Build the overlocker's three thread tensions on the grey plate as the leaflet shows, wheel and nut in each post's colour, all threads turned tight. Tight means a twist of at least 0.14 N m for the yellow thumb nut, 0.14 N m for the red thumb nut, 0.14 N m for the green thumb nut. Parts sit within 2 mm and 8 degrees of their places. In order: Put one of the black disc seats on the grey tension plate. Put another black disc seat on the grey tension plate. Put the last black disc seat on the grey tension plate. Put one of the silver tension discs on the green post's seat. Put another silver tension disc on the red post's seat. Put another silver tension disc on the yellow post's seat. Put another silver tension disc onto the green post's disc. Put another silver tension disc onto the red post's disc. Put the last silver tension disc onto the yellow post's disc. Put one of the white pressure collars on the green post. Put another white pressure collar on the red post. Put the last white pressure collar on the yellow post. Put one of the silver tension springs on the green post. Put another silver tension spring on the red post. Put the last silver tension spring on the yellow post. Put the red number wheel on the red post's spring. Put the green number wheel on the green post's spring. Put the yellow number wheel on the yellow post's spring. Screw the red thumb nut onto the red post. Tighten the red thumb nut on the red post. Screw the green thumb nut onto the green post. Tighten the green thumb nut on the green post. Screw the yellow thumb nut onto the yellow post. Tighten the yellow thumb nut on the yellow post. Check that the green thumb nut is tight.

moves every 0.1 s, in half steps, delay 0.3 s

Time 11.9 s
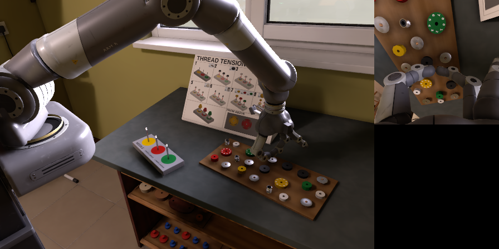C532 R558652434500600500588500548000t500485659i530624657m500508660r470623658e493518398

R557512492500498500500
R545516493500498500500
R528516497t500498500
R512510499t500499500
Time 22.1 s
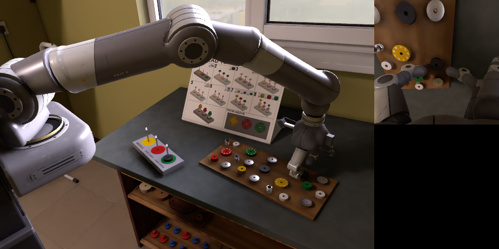C532 R582656421499600500574500567041t500466657i530624658m500531660r470619662e500539394

R498526501
R501526502
R500520500
R500512500
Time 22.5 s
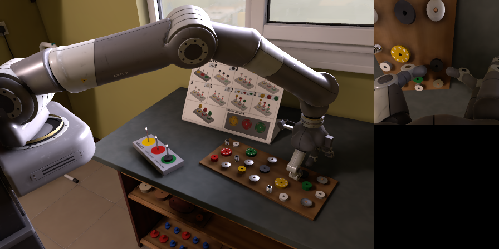C532 R581659421500600500574500567041t500466657i530624658m500531660r470619662e500540395

R500504500
Rt500500501m500501501
Rt500505501m500497501
Rt500506501m500496501
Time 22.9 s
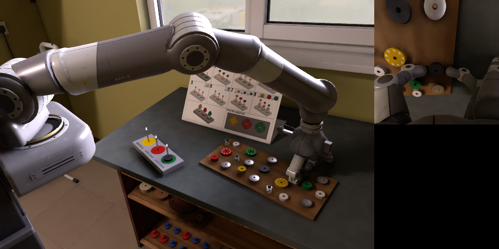C532 R582663421500600500574500567041t500466657i530624658m500531659r470619662e500543395

hold
Rt500504500m500496500
Rm500496500
Rt500502500m500496500
Rt500503500m500496500
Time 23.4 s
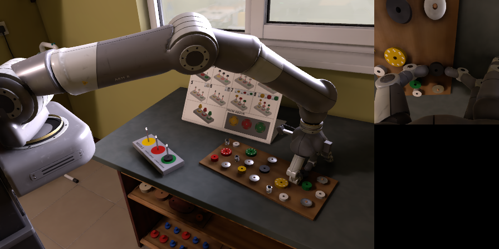C532 R582663421500600500574500567034t500471658i530624658m500528660r470619662e500543395

Rt500499500m500499500r500505495
Rt500500499i500497502m500499499r500503498
Rt500501499i500495504m500497499r500501499
Rt500501500i500495504r500499500
Rr500498502
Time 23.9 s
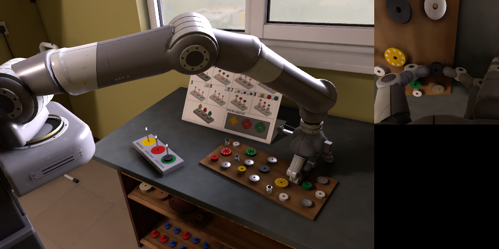C532 R581663421500600500574500567029t500472658i530624658m500524660r470619662e500543395

Ri500501499m500498500r500494504
Rr500493505
R498500501r500496503
R498496501r500497502
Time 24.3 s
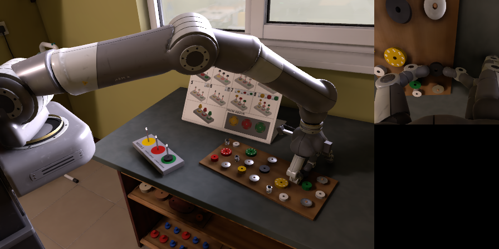C532 R582663421500600500574500567028t500472657i530615666m500524659r470618662e500544395

R500490500
R498480501t500502500e498486491
R485464506m500497499r500499501
R467452510
